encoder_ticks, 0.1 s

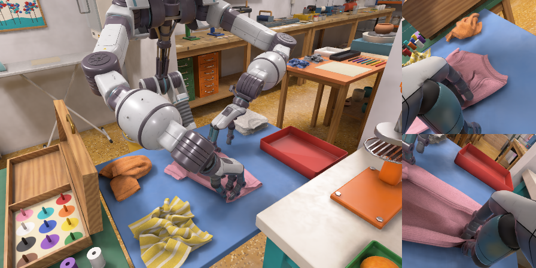R joints 92 34 -81 49 118 -69 -85, 854 -258 20, 0 1 -100, 4 100 1, 0, tips 23 52 151, 32 69 154, 6 65 152. L joints 87 28 -84 96 83 -52 -27, 634 -102 31, 0 0 -100, -3 100 0, 44, tips 21 -26 153, 30 -91 154, 6 -91 155. Torso joints 484. Base. Camera 1301 -621 585, -73 46 -51, 55 83 -5
3094,2440,1121,2608,3392,1264,1086,0,23,52,151,32,69,154,6,65,152,3034,2370,1088,3140,2987,1461,1745,44,21,-26,153,30,-91,154,6,-91,155,484,0,0,2048

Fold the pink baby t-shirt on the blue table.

3093,2438,1120,2606,3391,1265,1084,0,26,80,138,29,47,144,6,59,149,3034,2359,1088,3134,2983,1460,1751,44,22,-25,153,30,-90,154,6,-90,155,483,0,0,2048
